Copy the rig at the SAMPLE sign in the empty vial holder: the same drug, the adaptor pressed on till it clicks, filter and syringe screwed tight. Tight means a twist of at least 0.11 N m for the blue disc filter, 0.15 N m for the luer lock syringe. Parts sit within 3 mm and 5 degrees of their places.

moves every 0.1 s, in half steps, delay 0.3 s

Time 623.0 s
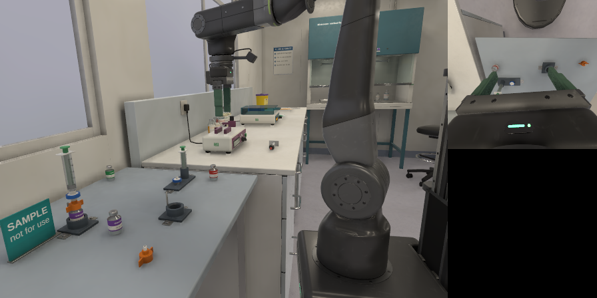C513 R501520460500600500480500402110e565445396

hold
R491498498
R479494496500504500500
R453490491500508500500
R426484486500514500500
R401482482500520500500
R384480481500524500500
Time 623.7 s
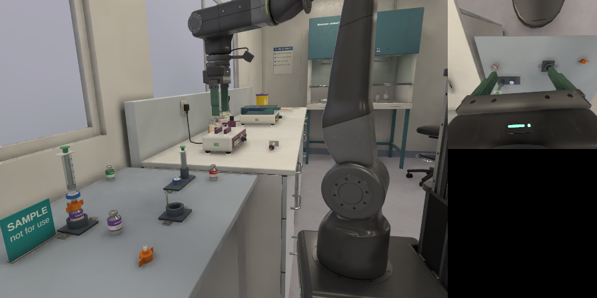C513 R497520460500600500478500403110e564445396

R378478478500528500500
R378480478500530502500
R378482478500530502500
R378484478500530502500
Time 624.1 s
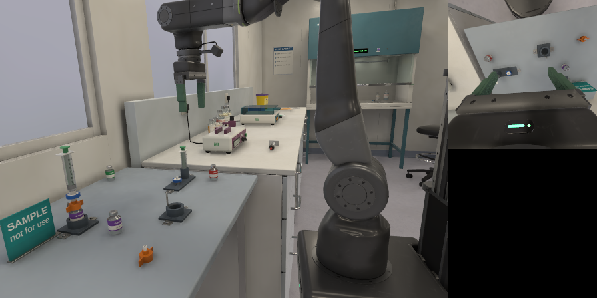C513 R475516456501600500463500407110e552447401

R384492479498526502500
R397500481498520502500
R424508486500514500500
R456514492500508500500
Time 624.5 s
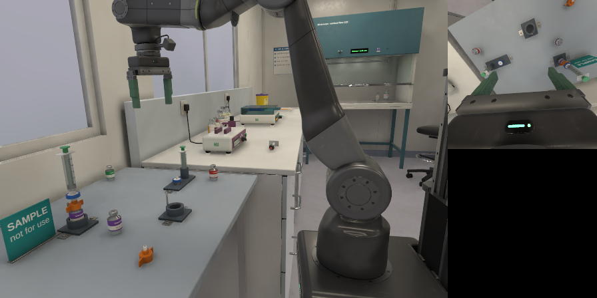C513 R448512452500600501443501418110e532453406

R481510495500504502500
R496504499
hold
hold
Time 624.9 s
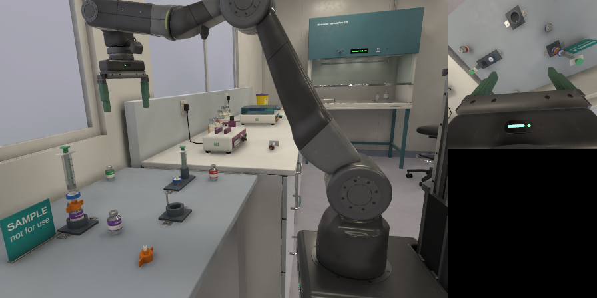C513 R433514449501600500436501424110e517460408

hold
hold
R504498499
R506496499
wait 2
R502500498
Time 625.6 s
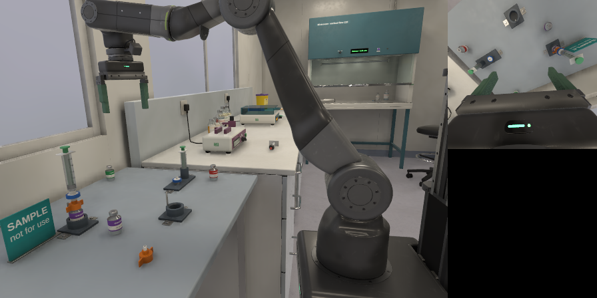C513 R433515449500600500435500424110e516460408

R502500498500500500460
R501506494500500500460
R501514485500500500460
R500532469
R499554451500500500467
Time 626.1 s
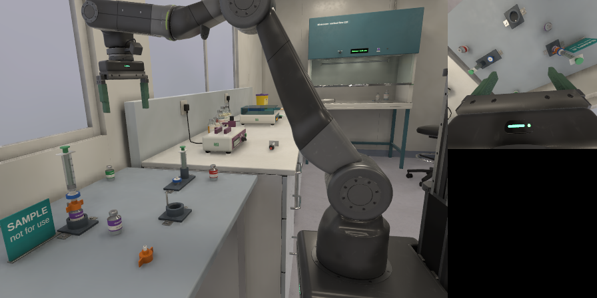C513 R433514449500600500435500424110e516460408

R498574437
R497586429
R498592425
R498596423
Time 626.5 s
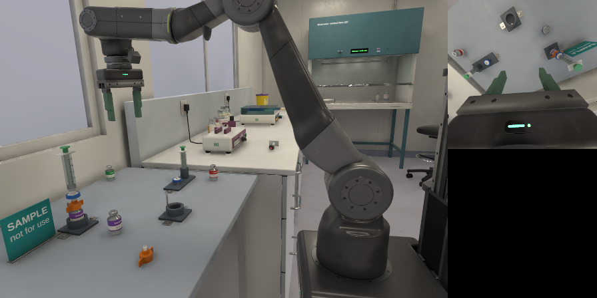C513 R433520445500600500435500424070e517459405

R498596425
R496596427
R498592435
R500586445
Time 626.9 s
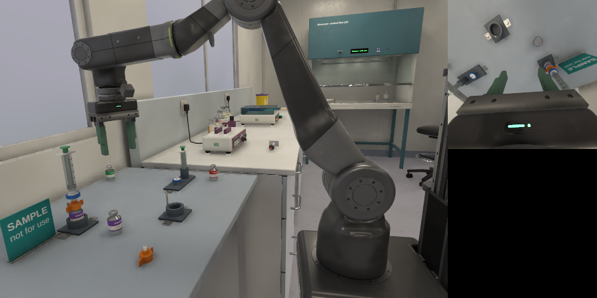C513 R432542427501600500435501424066e517459399

R499566464
R500544480
R502524491
hold
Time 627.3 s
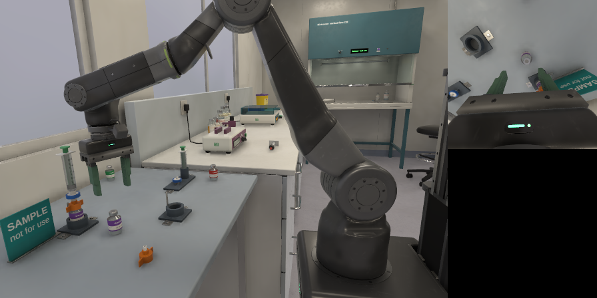C513 R431562413501600500435501424066e511462394

hold
hold
hold
R502516502
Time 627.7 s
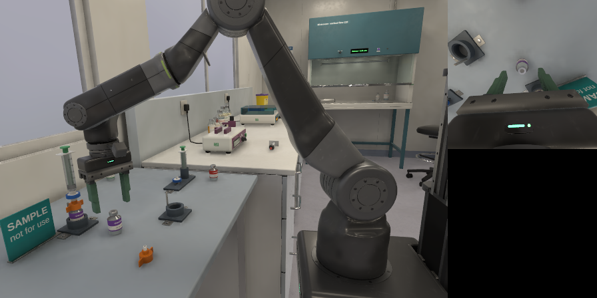C513 R431569410501600500435501424066e509463393

R502534502
R500546502
R500542500500500502460
R502530500500500502460
R504516499500500500460
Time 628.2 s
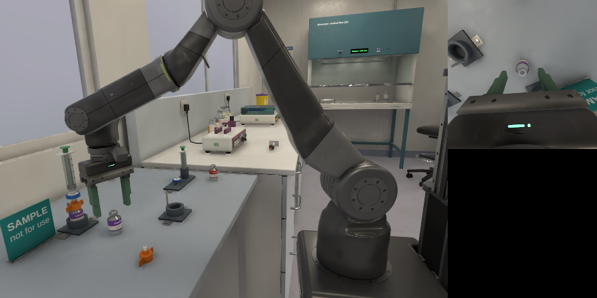C513 R431573411501600500435500424066e507465393

hold
R502502502500500500460
R502500502500500500468
hold
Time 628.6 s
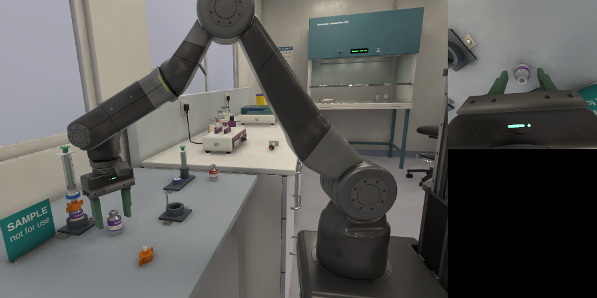C513 R431580411500600500435500424052e504467393

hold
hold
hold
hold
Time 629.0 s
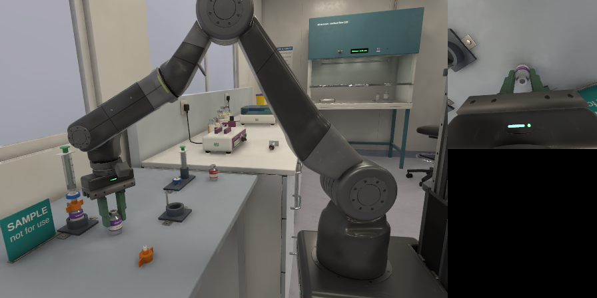C513 R431580411500600500435500424031e504467393

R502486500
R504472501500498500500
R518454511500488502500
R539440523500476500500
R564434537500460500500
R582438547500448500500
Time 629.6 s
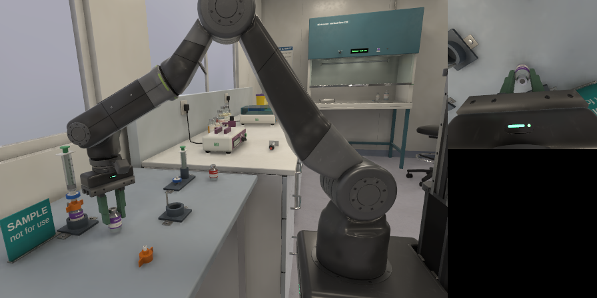C513 R431577411500600500436500423031e505466393

R592446554500444500500
R594456555500444498500
R587470553500452498500
R576484545500462500500
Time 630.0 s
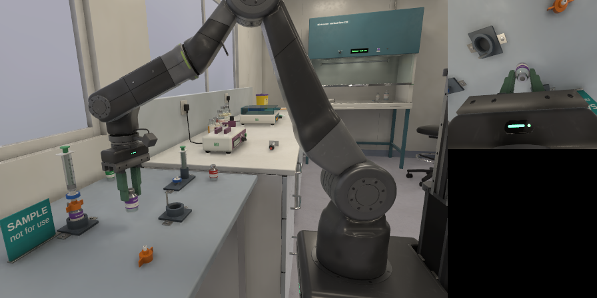C513 R443565418499600500459500409030e519457396

R553502531502476500500
R529512515502486500500
R511510504
hold
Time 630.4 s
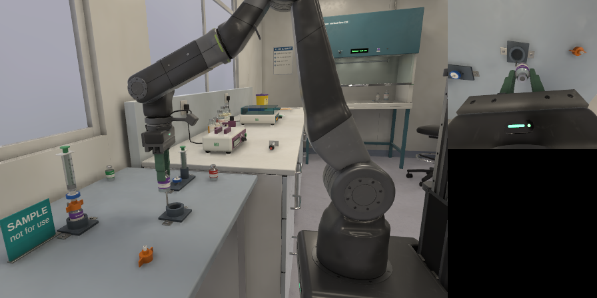C513 R462558429499600499494499400030e535451399

hold
hold
hold
R500500500
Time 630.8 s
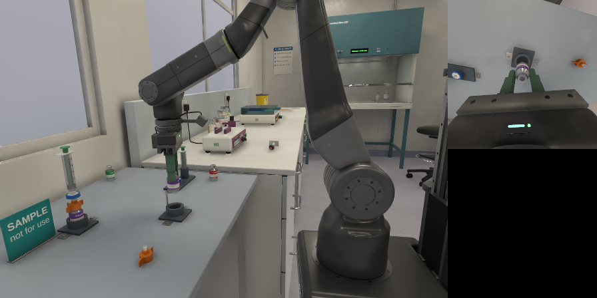C513 R465560431500600500500500400030e536450399

hold
R500498500
R500498500
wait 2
R508506499501500514500
R512518500501500524500
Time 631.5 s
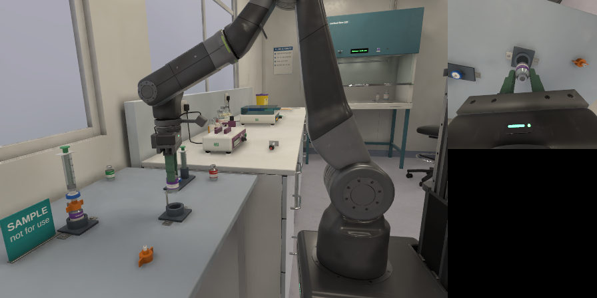C513 R465560431500600500500500400030e536450399

R512540500500500520500
R506562499
R500560500
R500544500
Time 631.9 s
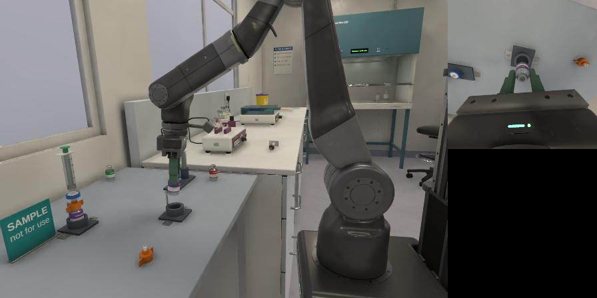C513 R466563431489599500500500400030e539449399

R502526500
R504516499
R504510499
R504512499
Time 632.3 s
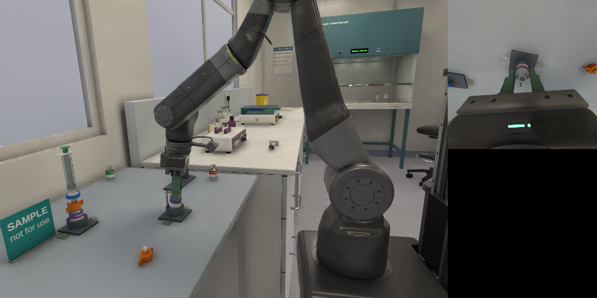C513 R466575431487599500500500400030e533451401

hold
hold
R502504500500500492500
R500500500499500486500
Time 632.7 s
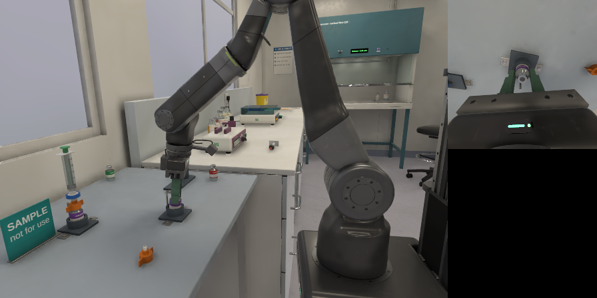C513 R466576431486599500500501400030e532452401

R498500500499500484500
R500500500499500486500
R500500500500500490500
R500500500501500494500
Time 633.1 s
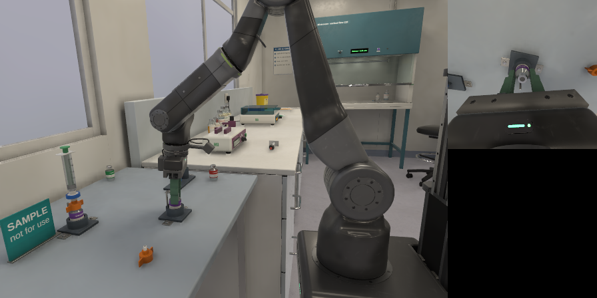C513 R466576431493600500500500400030e530453401

hold
hold
R502500500500500500524
R502498500
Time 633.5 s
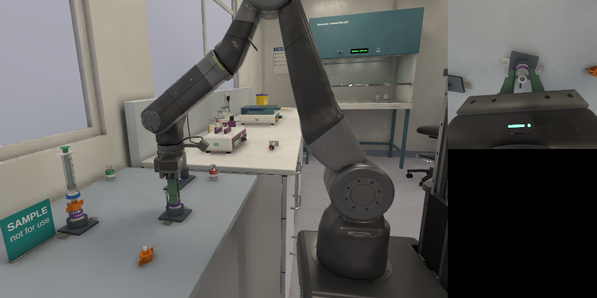C513 R465576431500600500500500400030e526454401

hold
hold
hold
hold
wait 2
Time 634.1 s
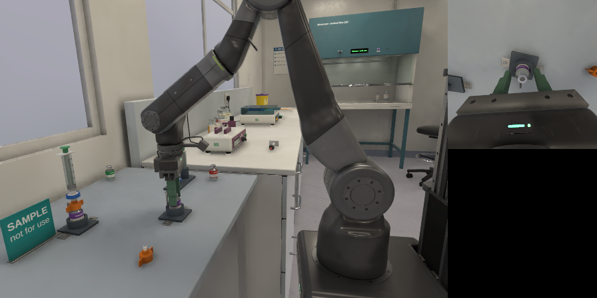C513 R465576431500600500500500400054e526454401

R502486498
R501472496500498500500
R499454484500486500500
R497444464500472500500
R493452432500456500500
R488472403500442500500
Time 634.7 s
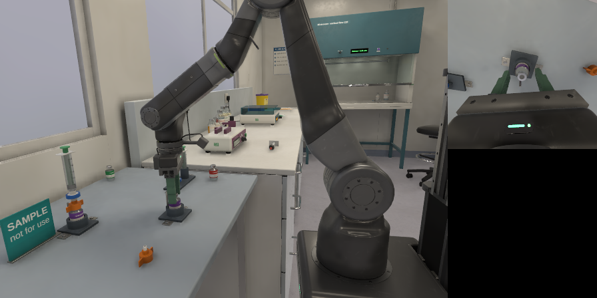C513 R465573431500600500501500400054e528453401

R483492389500432500500
R484508385500426500500
R485522387500426500500
R485532391498430498500
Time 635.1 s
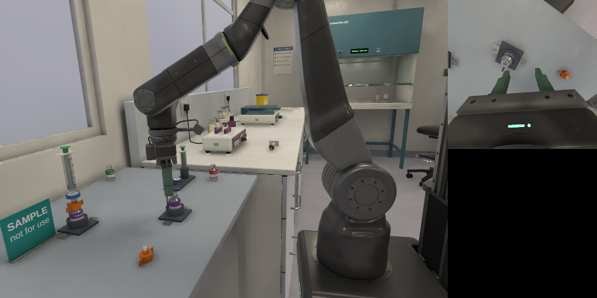C513 R463564417500600500532500405054e535450395

R488540405498442498500
R490542425498456500500
R495536454498472502500
R498526478498486500500
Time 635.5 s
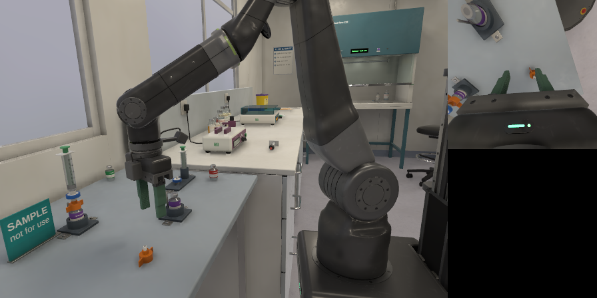C513 R459568393500600501576500435054e532452387

R501514494500494500500
hold
hold
hold
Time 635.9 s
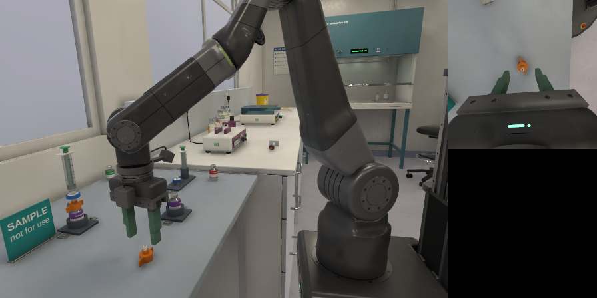C513 R458575382500600500589500454054e526454382

hold
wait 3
R503516504500502500500
R503532504
R502540502500502500500
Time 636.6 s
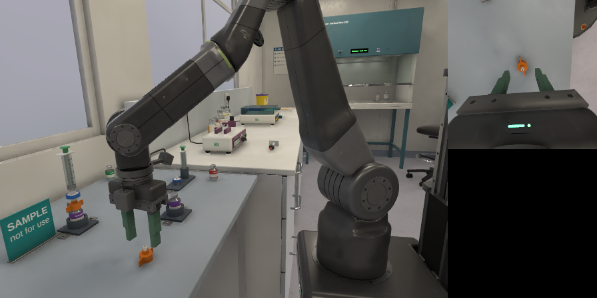C513 R457576381500600500590500455054e526455381

R502538500498502500460
R502528502498500500460
R502514502500500500460
R502506500500500502460
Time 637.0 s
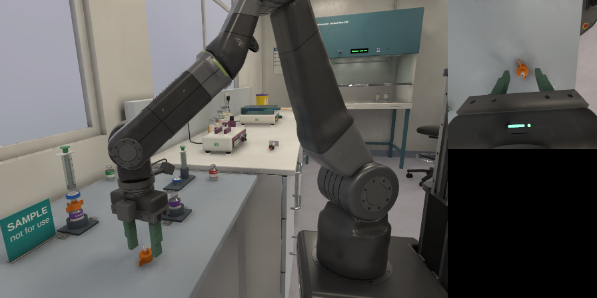C513 R458583382500600500589500454054e522456380

R502502500500500502471
R502500502500500500500
hold
hold
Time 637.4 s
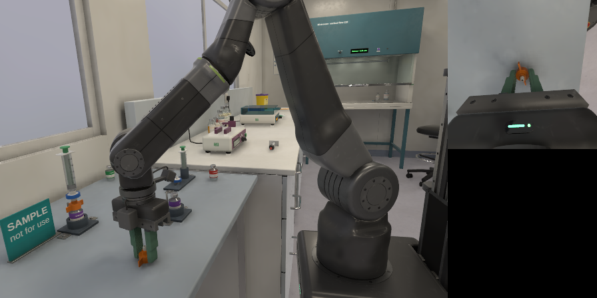C513 R458586382500600500589500454026e519458380

hold
R502486502500502500500
R503468506500506500500
R506450531500524500500
R510442563500544500500
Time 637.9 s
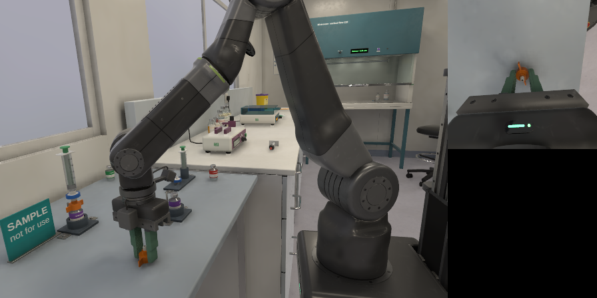C513 R458586382500600500589500454026e519458380

R514440595500568500500
R517444613500586500500
R519452623500596500500
R520460626502596500500
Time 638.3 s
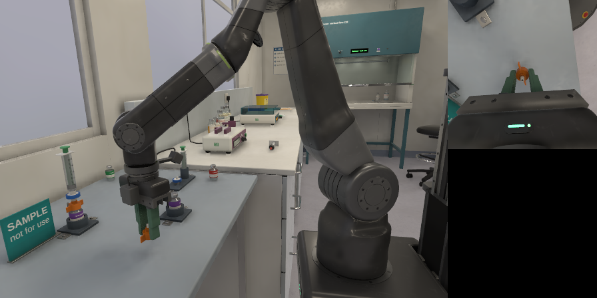C513 R459575391500600500575500434026e526454384

R519474621502584500500
R516488607502570500500
R512504573502546500500
R508514541502524500500
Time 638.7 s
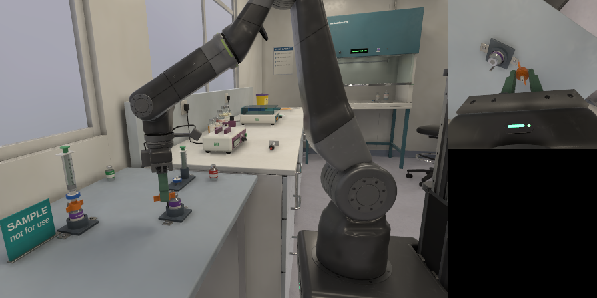C513 R463566417500600499516499401026e533451394

R503512516502510500500
R501504504
hold
R502498500500500500500
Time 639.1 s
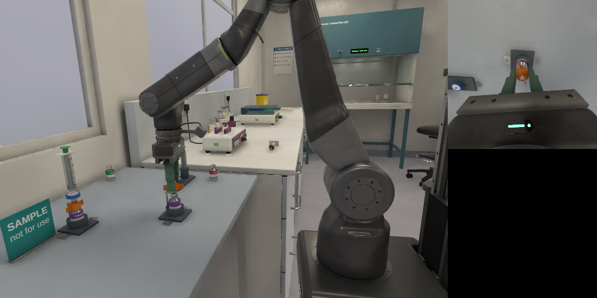C513 R465567431500600500486500401026e532452400

hold
R502504498
R502508498
R502510500
R502510500
R502510500
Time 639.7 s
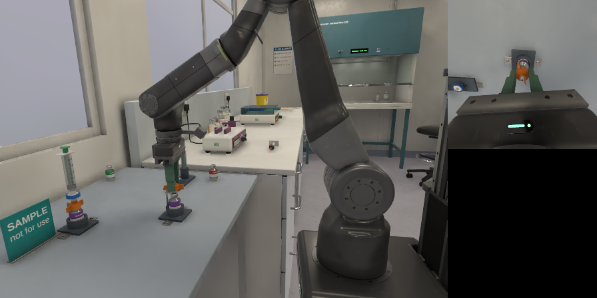C513 R465567431500600500485500401026e532452400

R502510500
R502510500
R502510500
R502512500
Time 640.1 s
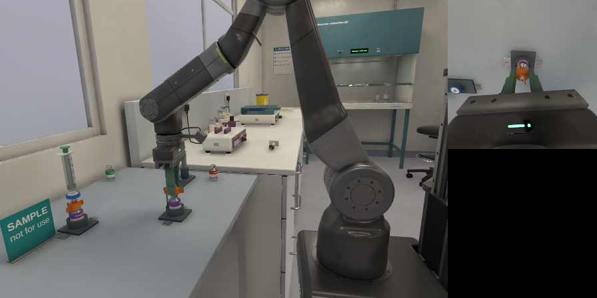C513 R465570431500600500485500401026e530453401

R502516500
R502518500
R502520500
R504524499
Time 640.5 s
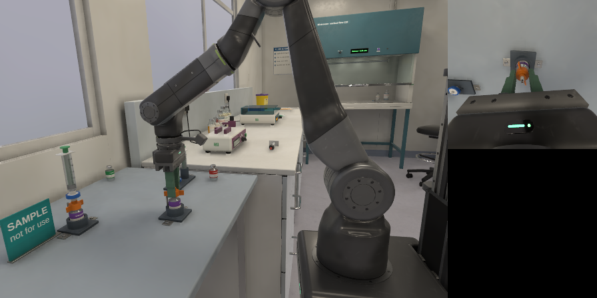C513 R465571431500600500485500401026e529453401

hold
hold
R502508500500500498524
R502502500
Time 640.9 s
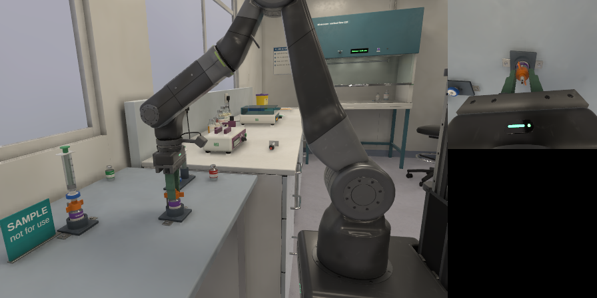C513 R465572431499600500485500401026e528453401

R502500500
hold
hold
hold
